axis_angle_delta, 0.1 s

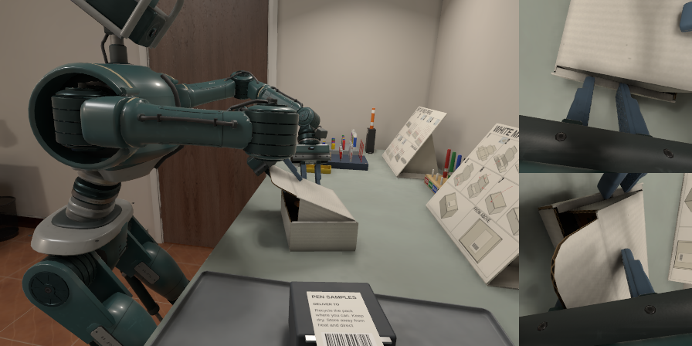R 436 29 915, 63 0 -78, 78 1 63, 38. L 507 103 880, 0 -49 -87, -100 -1 0, 27. Base. Camera 319 -783 1165, 4 96 -27, 100 -4 1

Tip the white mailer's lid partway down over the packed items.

right position: -1.5 0.0 2.2; rotation: -0.15 0.99 0.05 1.0; gripper: 5.2
left position: -0.1 0.1 -1.0; rotation: 0.99 0.07 -0.10 0.8; gripper: 2.8
base: 0.0 0.0 0.0
